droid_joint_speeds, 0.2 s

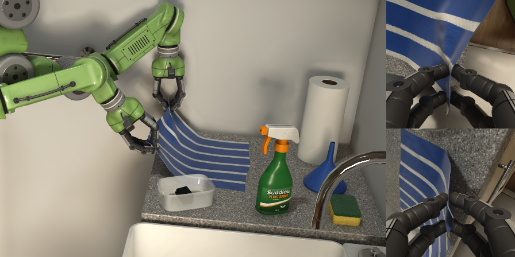R joints -72 21 48 34 157 76 -14, 303 464 88, 22 59 -78, -34 -70 -63, 0, tips 18 -8 148, 18 6 148, -18 4 148, -18 -10 148. L joints 82 -2 67 58 107 164 79, 152 652 105, 3 7 -100, -57 -81 -8, 0, tips 18 6 148, 18 -9 148, -18 -11 148, -18 4 148. Torso joints 714. Camera 1411 -478 772, -65 64 -40, 67 74 9

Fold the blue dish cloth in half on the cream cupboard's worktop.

[0.04, -0.02, 0.37, 0.15, -0.01, 0.46, -0.23, 1.00, 0.000, 0.000, 0.000, 0.000, 0.000, 0.000, 0.000, 0.000, 0.000, 0.000, 0.000, 0.000, 0.06, -0.37, 0.65, 0.27, 0.04, 0.04, -0.05, 1.00, 0.000, 0.000, 0.000, 0.000, 0.000, 0.000, 0.000, 0.000, 0.000, 0.000, 0.000, 0.000, 0.000]
